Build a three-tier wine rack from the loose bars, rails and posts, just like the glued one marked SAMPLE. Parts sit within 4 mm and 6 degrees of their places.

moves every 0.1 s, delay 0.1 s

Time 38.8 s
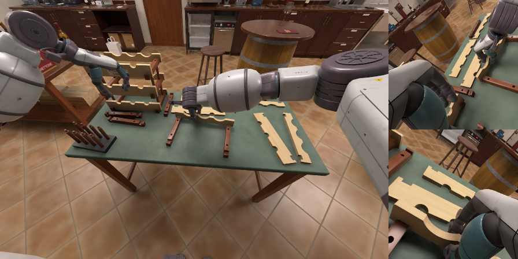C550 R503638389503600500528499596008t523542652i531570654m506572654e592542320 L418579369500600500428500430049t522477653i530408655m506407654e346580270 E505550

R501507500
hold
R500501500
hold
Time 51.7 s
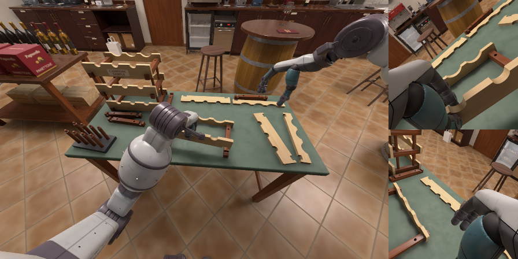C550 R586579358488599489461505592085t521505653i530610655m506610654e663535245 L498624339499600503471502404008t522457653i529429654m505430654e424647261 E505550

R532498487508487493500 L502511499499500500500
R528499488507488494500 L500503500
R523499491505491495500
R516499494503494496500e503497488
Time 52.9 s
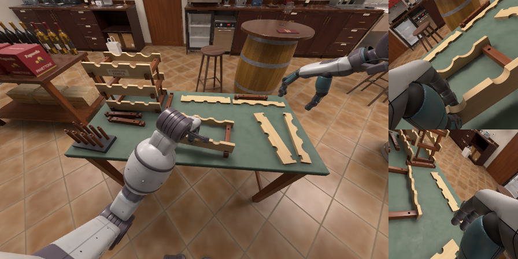C550 R601578353500600500444500583085t521505653i530610655m506610654e667535232 L498628339501600501470501405008t521457653i529429654m505430654e423648258 E505550

L500508499
hold
L500500500
hold
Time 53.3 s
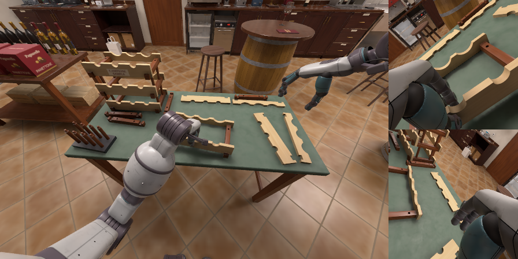C550 R601578353500600500444500583085t521505653i530610655m506610654e667535232 L498630339501600501470501405008t521457653i529429654m505430654e423648256 E505550

L500500500
L500503500499500499500
L500506500
L500509500
L500510500
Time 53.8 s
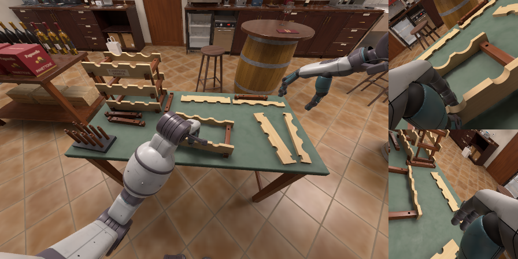C550 R601578353500600500444500583085t521505653i530610655m506610654e667535232 L498633339501600500470501405008t521457653i529429654m505430654e422649254 E505550

hold
hold
L500501500
hold
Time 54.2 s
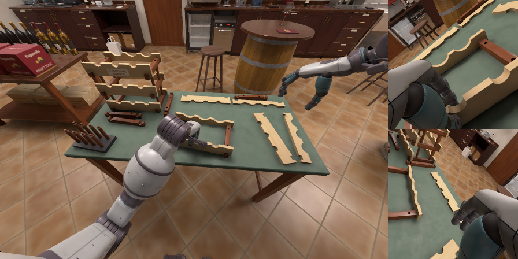C550 R601578353500600500444500583085t521505653i530610655m506610654e667535232 L498634339501600500470501405012t521459653i529427655m505428654e422649253 E505550

Lt500480493i500512495m501509495
Lt500493498i500504499m501503499
Lt500501500i500499500m500499500
hold
Lt500501500i500499500
Lm500499500
Lt500502500i500497500m500497500
Lt500506500i500493500m500491500
Lt500509500i500490500m500489500
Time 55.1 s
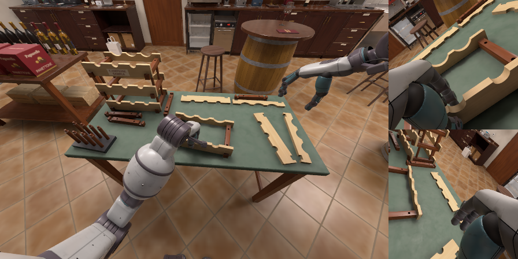C550 R601578353500600500444500583085t521505653i530610655m506610654e667535232 L498634339502600500470501405018t521462653i529424655m505425654e422649253 E505550

Lt500507500
Lt500503500i500496500m501496500
hold
hold
hold
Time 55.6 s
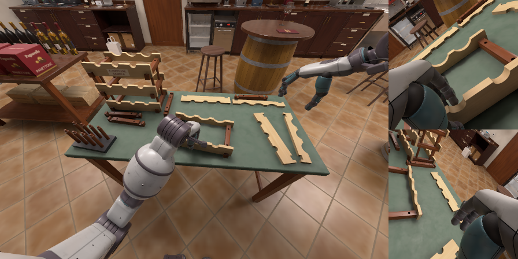C550 R601578353500600500444500583085t521505653i530610655m506610654e667535232 L498634339502600500470501405032t521468653i530416655m506416654e422649253 E505550

Le492496506
Le478490514
L500500501e469485520
Le467482521
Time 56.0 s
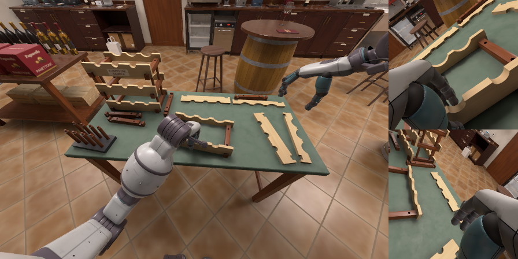C550 R601578353500600500444500583085t521505653i530610655m506610654e667535232 L498634339501600500470501405032t521468653i530416655m506416654e414645258 E505550

L500500500e468481521
L500499500e469479521
Le471478521
Le473478520
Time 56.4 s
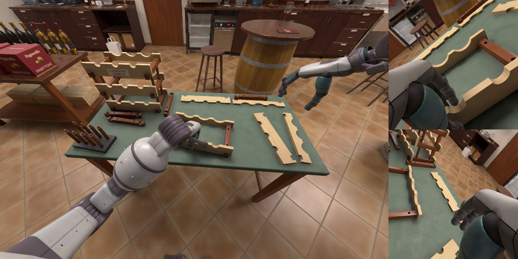C550 R601578353500600500444500583085t521505653i530610655m506610654e667535232 L498634339501600500470501405032t521468653i529416655m506416654e401637267 E505550

R500500500 Le482485514
hold
hold
hold
